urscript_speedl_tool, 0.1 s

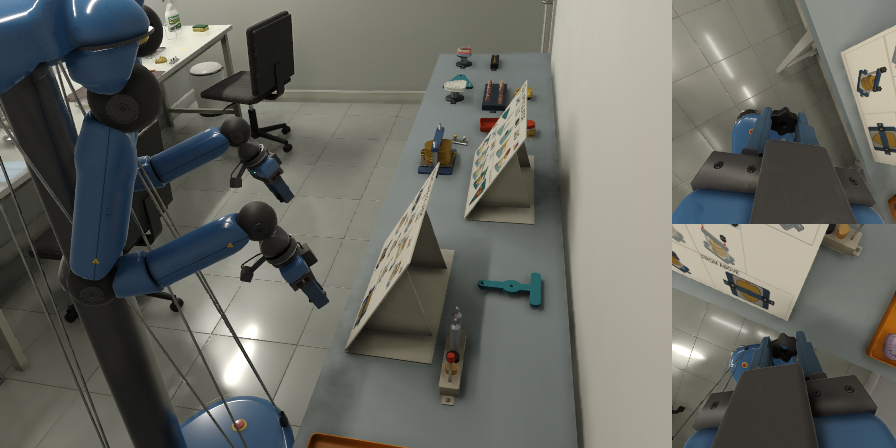R -110 804 984, 41 91 8, 30 -5 -95, 35. L -212 806 1414, 41 91 11, 59 -17 -79, 35. Base. Camera 1823, -5 54 84, 100 9 0

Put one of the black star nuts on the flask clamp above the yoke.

speedl(in_tool([0.000, 0.000, 0.000, 0.00, 0.00, 0.00]), a=5) # right
rq_move(190) # right
speedl(in_tool([0.000, 0.000, 0.000, 0.00, 0.00, 0.00]), a=5) # left
rq_move(189) # left
set_base([-0.004, 0.036, -0.01])
